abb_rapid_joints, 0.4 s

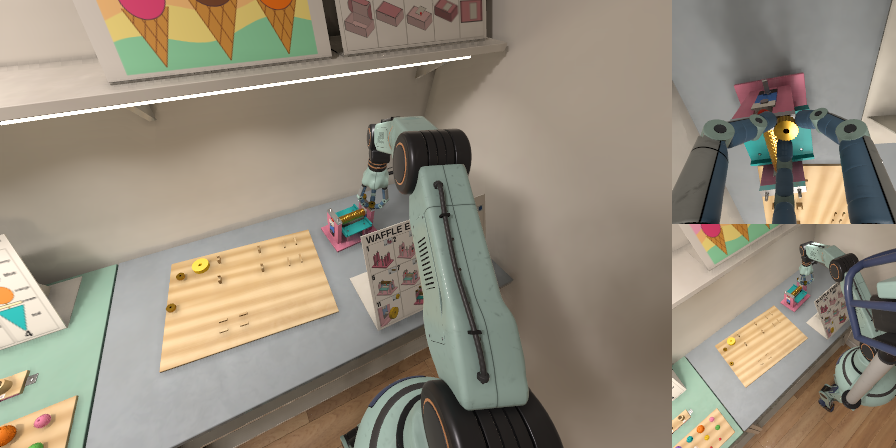R joints 20 53 60 2 63 -166, 615 -219 146, 0 0 -100, -82 57 1, 25, tips 0 -18 146, 18 11 146, -19 12 146. Torso joints 322. Base. Camera 41 178 754, 63 -28 -72, -40 -91 0
MoveAbsJ [19.7,53.5,60.0,1.6,63.2,-165.8], vmax, fine, tool0;
g_MoveTo 24.9;
Set_thumb [0.0,-17.7,146.5];
Set_index [18.4,11.2,146.4];
Set_middle [-18.9,11.6,145.8];
Set_torso [321.7];
Set_base [0.0,0.0,0.0];

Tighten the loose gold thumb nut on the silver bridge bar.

MoveAbsJ [19.3,52.8,61.5,1.1,62.0,-165.2], vmax, fine, tool0;
g_MoveTo 36.0;
Set_thumb [0.0,-26.8,146.5];
Set_index [22.5,13.2,146.4];
Set_middle [-22.7,13.3,146.8];
Set_base [0.0,0.1,0.0];
